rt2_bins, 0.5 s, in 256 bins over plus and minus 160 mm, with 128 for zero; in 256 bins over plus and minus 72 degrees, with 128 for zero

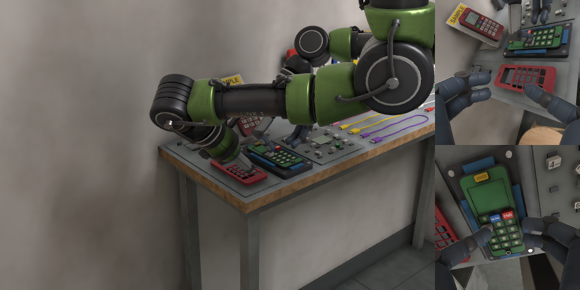R 405 67 28, 1 1 -100, -19 -98 -1, 37, tips 0 -28 132, 12 26 130, -12 26 130. L 396 221 83, 55 -66 -52, -80 -24 -55, 40, tips 0 29 130, 12 -28 131, -12 -28 131. Base. Camera -349 811 534, 72 -54 -42, -61 -79 -3

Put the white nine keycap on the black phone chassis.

0 124 64 134 131 128 136 239 128 138 123 128 122 126 128 123 126 128 128 128 128 128 128 174 128 128 128 128 128 128 128 128 128 128 128 128
